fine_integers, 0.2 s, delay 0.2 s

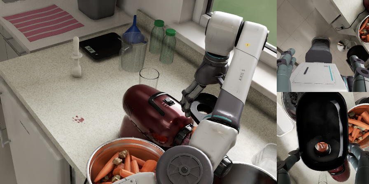R 538 -624 1198, -1 -2 -100, -44 90 -1, 93, tips 0 -55 145, 12 56 147, -12 54 147. L 338 -38 1351, 0 0 -100, 0 -100 0, 126, tips 0 75 145, 12 -74 147, -12 -74 147. Camera -233 -482 1824, 78 4 -62, 12 -99 9
53842,-62447,119773,7135,-30475,277,9263,0,-5472,14543,1151,5553,14673,-1152,5449,14700,33770,-3834,135120,-31398,-4,32,12610,0,7515,14544,1151,-7407,14654,-1152,-7407,14654

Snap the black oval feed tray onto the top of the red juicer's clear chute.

53790,-62435,118713,7128,-30466,265,7772,0,-2802,14402,1152,3033,14672,-1151,3029,14609,33788,-3830,135116,-31390,-4,32,12610,0,7515,14544,1152,-7407,14654,-1152,-7407,14654
